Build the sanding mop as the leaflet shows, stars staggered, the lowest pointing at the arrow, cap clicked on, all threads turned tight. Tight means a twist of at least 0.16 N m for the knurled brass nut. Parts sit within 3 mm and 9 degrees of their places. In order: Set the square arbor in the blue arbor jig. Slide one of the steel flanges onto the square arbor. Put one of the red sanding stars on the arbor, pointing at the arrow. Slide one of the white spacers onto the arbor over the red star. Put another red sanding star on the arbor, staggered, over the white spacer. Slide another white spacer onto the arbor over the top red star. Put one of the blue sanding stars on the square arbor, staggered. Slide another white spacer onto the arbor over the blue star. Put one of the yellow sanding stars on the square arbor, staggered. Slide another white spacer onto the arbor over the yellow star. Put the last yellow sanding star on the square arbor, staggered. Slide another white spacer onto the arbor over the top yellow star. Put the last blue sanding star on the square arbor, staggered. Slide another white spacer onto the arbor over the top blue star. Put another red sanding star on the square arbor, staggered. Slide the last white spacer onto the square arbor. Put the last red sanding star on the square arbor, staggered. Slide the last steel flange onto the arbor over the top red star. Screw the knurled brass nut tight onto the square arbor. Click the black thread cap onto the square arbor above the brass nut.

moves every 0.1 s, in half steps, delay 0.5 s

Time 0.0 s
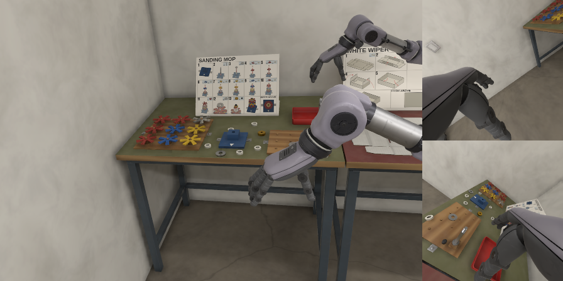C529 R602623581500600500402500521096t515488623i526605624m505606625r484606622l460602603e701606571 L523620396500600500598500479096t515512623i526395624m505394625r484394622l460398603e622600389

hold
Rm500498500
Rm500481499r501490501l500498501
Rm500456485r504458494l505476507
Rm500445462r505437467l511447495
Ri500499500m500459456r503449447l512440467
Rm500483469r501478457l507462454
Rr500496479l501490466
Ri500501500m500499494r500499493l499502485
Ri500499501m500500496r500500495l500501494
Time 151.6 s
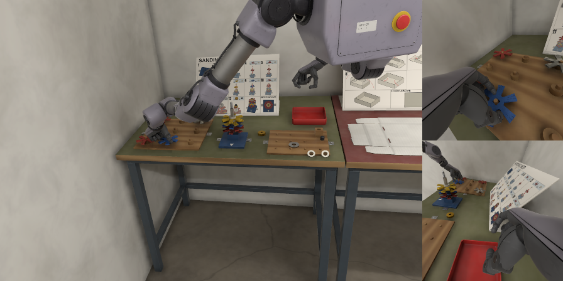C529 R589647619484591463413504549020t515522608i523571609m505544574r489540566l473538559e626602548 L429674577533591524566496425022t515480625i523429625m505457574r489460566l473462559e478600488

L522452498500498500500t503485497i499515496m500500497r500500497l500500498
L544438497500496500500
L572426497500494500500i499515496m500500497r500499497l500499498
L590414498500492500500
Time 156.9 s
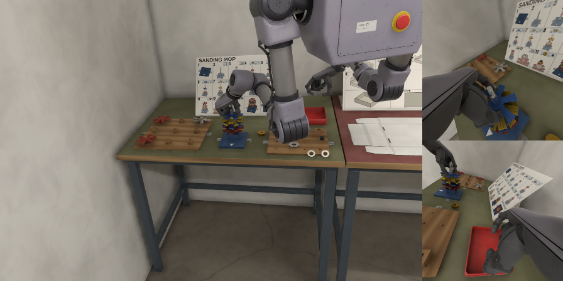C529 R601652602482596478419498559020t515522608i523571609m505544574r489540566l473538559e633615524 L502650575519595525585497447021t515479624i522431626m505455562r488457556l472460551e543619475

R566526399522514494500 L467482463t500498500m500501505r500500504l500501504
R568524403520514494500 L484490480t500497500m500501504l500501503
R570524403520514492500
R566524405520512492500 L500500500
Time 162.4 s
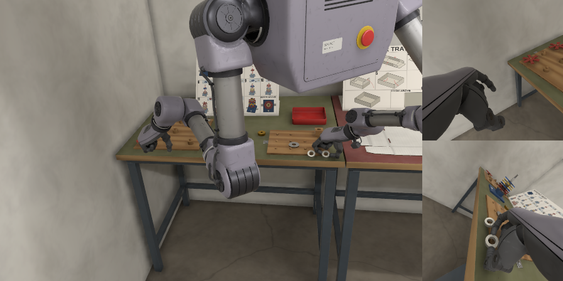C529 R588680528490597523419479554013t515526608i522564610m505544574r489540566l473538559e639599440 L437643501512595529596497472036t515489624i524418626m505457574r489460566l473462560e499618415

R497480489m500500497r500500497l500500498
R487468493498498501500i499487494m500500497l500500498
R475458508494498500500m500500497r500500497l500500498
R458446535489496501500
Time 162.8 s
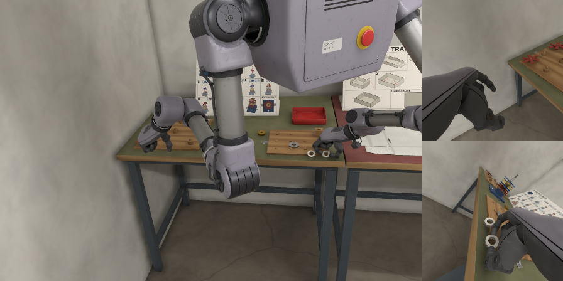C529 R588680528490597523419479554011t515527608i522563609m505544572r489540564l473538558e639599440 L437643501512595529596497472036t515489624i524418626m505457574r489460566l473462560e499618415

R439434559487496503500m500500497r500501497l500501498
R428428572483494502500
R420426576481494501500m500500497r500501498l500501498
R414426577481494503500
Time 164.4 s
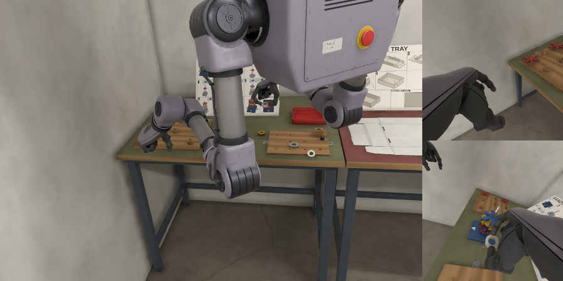C529 R533638564486597480411496546011t515527608i522562609m505545563r488543556l472540551e586618489 L437643501511595529596497472036t515489624i524418626m505457574r489460566l473462560e500618415

R464520513496498501500
R483528504
R496518501500500500500
R500506500
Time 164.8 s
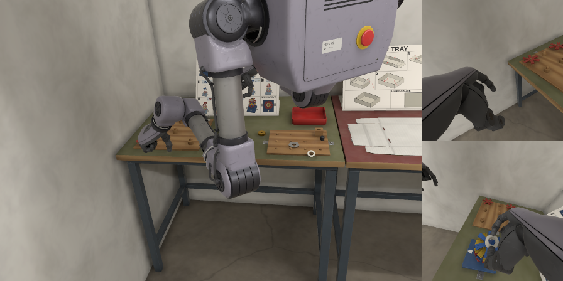C529 R509632573488593464408503539011t515527608i522562609m505545563r488543556l472540551e565607508 L437643502511595529596497472036t515489624i524418626m505457574r489460566l473462560e500618415

hold
hold
hold
R500506500
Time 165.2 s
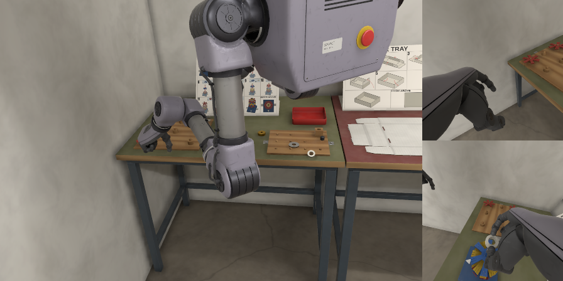C529 R502635576489591461407505537011t515527608i522562609m505545563r488543556l472540551e560602514 L437643501512595529596497472036t515489624i524418626m505457574r489460566l473462560e500618415

R500512500
R501522498
R500528500
R500536500
R500540500
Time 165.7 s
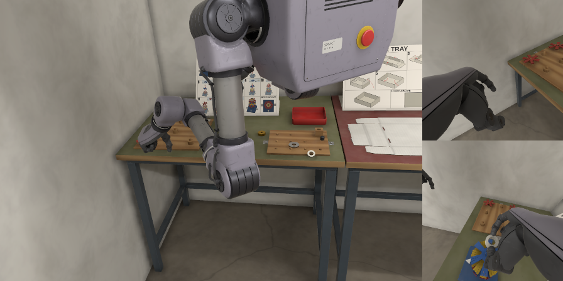C529 R502635576489591461407505537011t515527608i522562609m505545563r488543556l472540551e560602514 L437643501512595529596497472036t515489624i524418626m505457574r489460566l473462560e499618415

R500536500
R502528501
R502524501
R500528500
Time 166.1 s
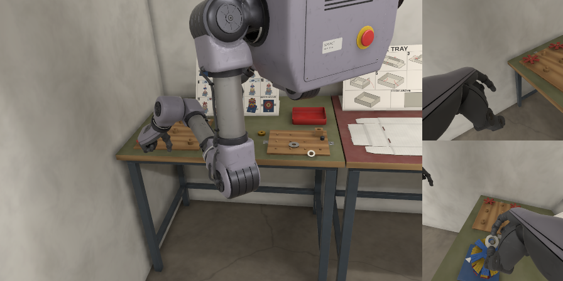C529 R502640576489591460407505537011t515527608i522562609m505545563r488543556l472540551e560602514 L437643501512595529596497472036t515489624i524418626m505457574r489460566l473462560e499618415

R498526499
R500520500
R500510500
hold
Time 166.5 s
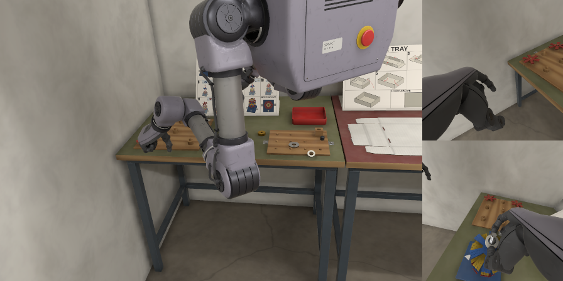C529 R502647576489591460407505537011t515527608i522562609m505545563r488543556l472540551e561603514 L437643501512595529596497472036t515489624i524418626m505457574r489460566l473462560e499618415

hold
Rt502511496i499491496
R500498500t501504499i500497499
Rt500499500i500501500
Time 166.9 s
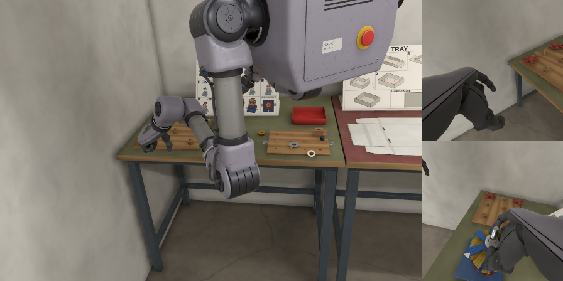C529 R502651576489591461407505537011t515527608i522562609m505545563r488543556l472540551e562603514 L437643501512595529596497472036t515489624i524418626m505457574r489460566l473462560e499618415

R500496500
R501488504t500499500
R502476515t500499500i500501500
R508466541t500496500i500503500
R513460563t500493501i501508500m500499503r500499503l500499502
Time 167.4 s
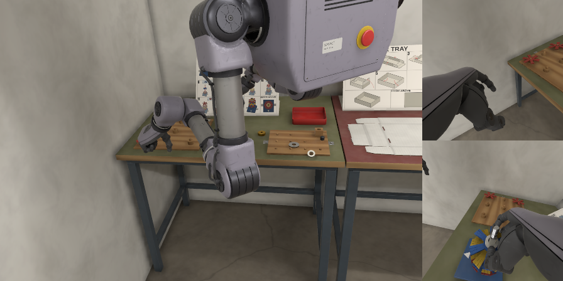C529 R502651576489591461407505537012t515527609i522563610m505545563r488543556l472540551e562603514 L437643501512595529596497472036t515489624i524418626m505457574r489460566l473462560e499618415

R514442559t501496500i501506500m500499507r500497506l500499504
R508424539t501500500m500499509r500497507l500499504
R504424516r500499506l500499505
R501438504m500500504r500500504l500499504
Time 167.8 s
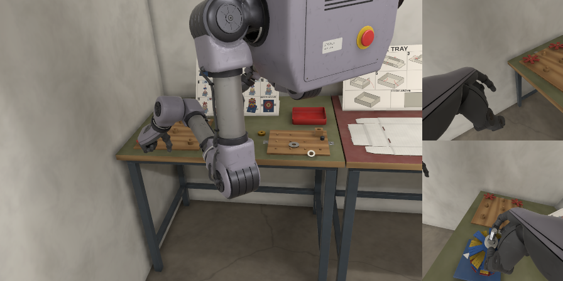C529 R502648577489591461407505537015t515525609i522564610m505545563r488543556l472540551e562602515 L437643501512595529596497472036t515489624i524418626m505457574r489460566l473462560e499618415

R500464500m500500503r500500503l500499504
hold
hold
hold
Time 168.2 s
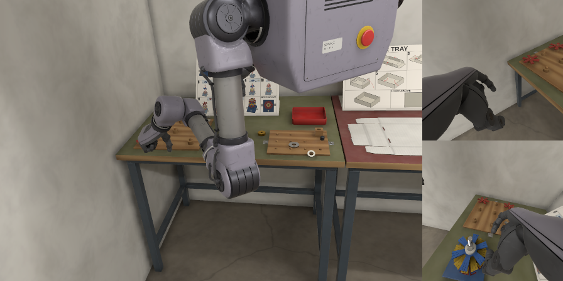C529 R505636588489591461407505537021t515521609i523571610m505543571r489540562l473539555e563597525 L437643502512595529596497472036t515489624i524418626m505457574r489460566l473462560e499618415

R500500500
hold
L501500502
hold
hold
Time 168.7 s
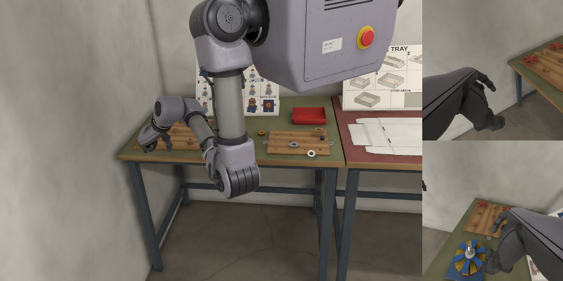C529 R505629588489591461407505537020t516522609i523571610m505543574r489540566l473538560e562596526 L437643501512595529596497472036t515489624i524418626m505457574r489460566l473462560e499618415

hold
B501499499
B506497491
B515492477
B525485460
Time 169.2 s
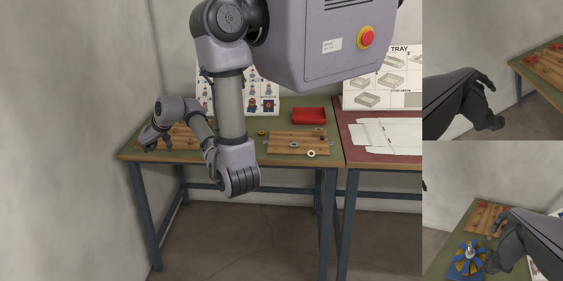C529 R505629588489591461407505537020t516522609i523571610m505543574r489540566l473538560e562595526 L437643502512595529596497472036t515489624i524418626m505457574r489460566l473462560e500618415

B535479445
B541475434
B545473428
B545472427
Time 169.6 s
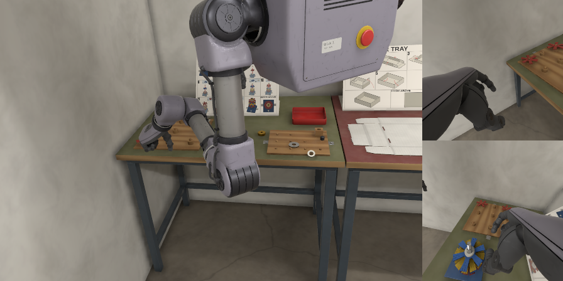C529 R507630589488591461408505538020t516522609i523571610m505543574r489540566l473538560e563595527 L438643504512595529595497470036t515489624i524418626m505457574r489460566l473462560e500618416

B543474431
B537477440
B530482452
B520488467
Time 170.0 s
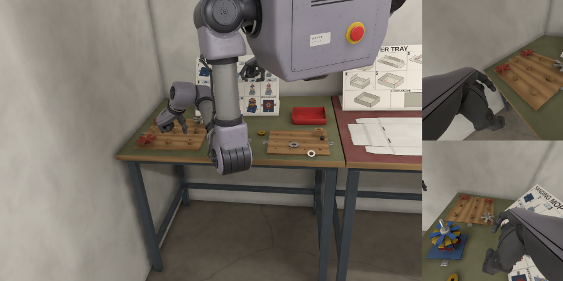C529 R533629612482591463415505553020t516522609i523571610m505543574r489540566l473538560e576596539 L451643539516595527589497455036t515489624i524418626m505457574r489460566l473462560e498618439

B509495486
hold
hold
hold
